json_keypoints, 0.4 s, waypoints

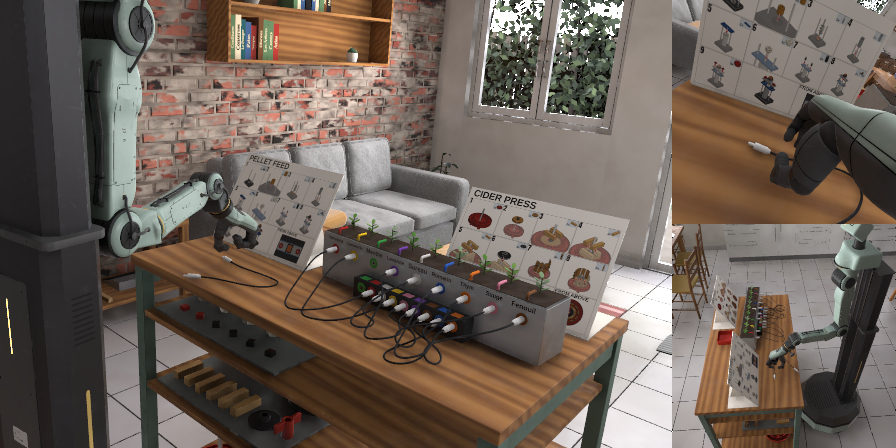R 518 88 898, 8 25 -96, 95 -32 0, 11, tips 23 34 129, 23 78 131, 8 53 90, -13 48 80. Base. Camera -738 -1023 1468, 82 50 -28, 54 -84 5
{"arm": {"points": [507.9, 58.4, 1013.5, 503.1, 93.2, 897.6, 533.0, 83.2, 897.7], "thumb": [22.5, 34.5, 128.9], "index": [23.3, 77.6, 130.5], "middle": [7.8, 52.6, 89.8], "ring": [-13.4, 48.4, 80.0]}, "base": [0.0, 0.0, 0.000]}

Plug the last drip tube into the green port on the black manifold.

{"arm": {"points": [522.8, 85.2, 978.8, 519.6, 122.8, 863.8, 549.2, 111.8, 863.7], "thumb": [22.6, 34.3, 128.9], "middle": [8.0, 52.6, 90.3], "ring": [-13.6, 48.4, 80.4]}, "base": [0.1, 0.0, 0.000]}
